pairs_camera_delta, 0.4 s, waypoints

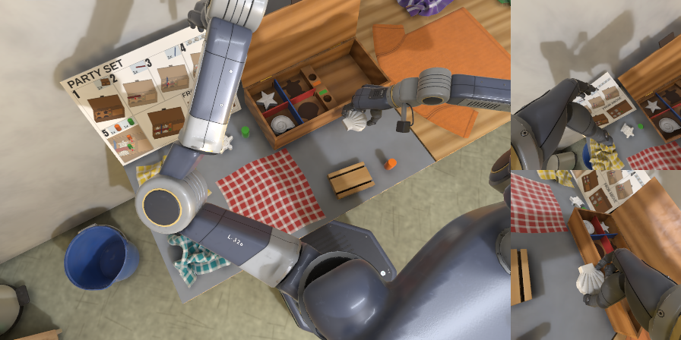R 299 -152 933, 1 32 95, -92 -36 14, 39, tips 15 10 125, 15 83 126, 6 45 63, -10 42 56, -22 42 51. L -60 -256 644, 1 32 95, 47 83 -29, 96, tips 15 12 123, 21 -106 124, 4 -106 125, -13 -107 122, -28 -104 102. Base. Camera 946, -1 -32 -95

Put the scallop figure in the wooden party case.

R: position x=-33 y=-16 z=-4 rotation rx=-0.5 ry=-8.6 rz=-26.4 grip=-15 thumb thumb_x=+0 thumb_y=+16 thumb_z=-1 index index_x=+1 index_y=-15 index_z=-1 middle middle_x=+0 middle_y=+0 middle_z=+0 ring ring_x=+0 ring_y=+0 ring_z=+0 little little_x=+0 little_y=+0 little_z=+0 | L: position x=+0 y=+0 z=+0 rotation rx=+0.1 ry=+0.0 rz=+0.0 | base forward=+0 left=+0 turn_left=+0.0
